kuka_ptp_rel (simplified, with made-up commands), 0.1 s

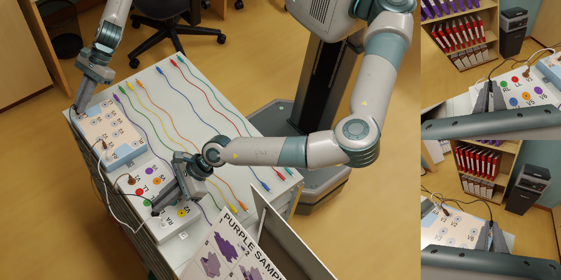R joints 84 39 -102 79 56 -36 46, 868 -249 90, 68 19 -71, 26 -97 0, 11. L joints 85 36 -104 84 50 -40 56, 850 200 93, 68 -18 -71, -26 -97 0, 10. Torso joints 741. Base. Camera 1055 734 1241, -33 -45 -83, -81 59 0

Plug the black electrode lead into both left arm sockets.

R: PTP_REL {A1 0.01, A2 0.02, A3 0.01, A4 0.06, A5 -0.04, A6 -0.03, A7 0.03}
R: GRIP(0.1)
L: PTP_REL {A1 0.00, A2 0.02, A3 0.01, A4 0.05, A5 -0.03, A6 -0.03, A7 0.03}
L: GRIP(0.3)
